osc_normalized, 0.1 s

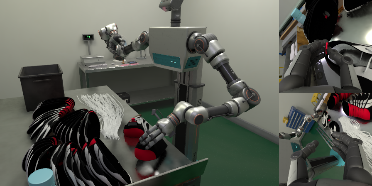R 349 -229 441, 25 78 -57, 55 -60 -58, 38, tips 0 -29 145, 23 27 147, 0 27 147, -23 27 147. L 584 372 109, 84 -20 -51, -50 -64 -58, 0, tips 0 9 144, 23 -2 144, 0 -9 146, -23 -7 146. Base. Camera 1072 1011 611, -55 -77 -32, -81 59 -1

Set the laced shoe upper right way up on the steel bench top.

[0.000, 0.000, 0.000, 0.000, 0.000, 0.000, 0.40, 0.000, 0.000, 0.000, 0.000, 0.000, 0.000, 0.000, 0.000, 0.000, 0.000, 0.000, 0.000, -0.001, 0.010, -0.039, -0.007, 0.022, 0.000, 1.00, 0.000, 0.000, 0.000, 0.000, 0.000, 0.000, 0.000, 0.000, 0.000, 0.000, 0.000, 0.000, 0.000, 0.000, 0.000]
